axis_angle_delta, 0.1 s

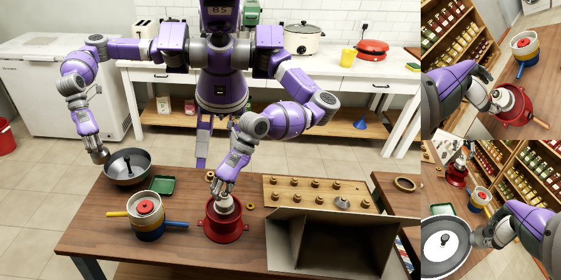R 444 -407 233, 0 0 -100, 81 58 0, 31, tips 15 23 124, 21 69 125, 5 69 125, -13 64 122. L 567 57 198, 0 0 -100, -82 57 0, 65, tips 15 -7 124, 24 -87 125, 7 -87 125, -10 -40 66. Base. Camera 1124 70 827, -78 -8 -62, -10 99 0

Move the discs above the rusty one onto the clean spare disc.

right position: 0.0 0.0 0.0; gripper: 1.6; thumb: 0.1 1.5 -0.4; index: -0.1 -1.0 -0.2; middle: 0.0 -0.5 -0.2; ring: 0.0 0.1 0.0
left position: 0.1 -0.2 -3.1; rotation: -0.61 -0.79 0.02 0.6; gripper: 6.4; thumb: 0.0 0.0 0.0; index: 0.0 0.0 0.0; middle: 0.0 0.0 0.0; ring: 0.0 0.0 0.0
base: 0.0 0.0 0.0
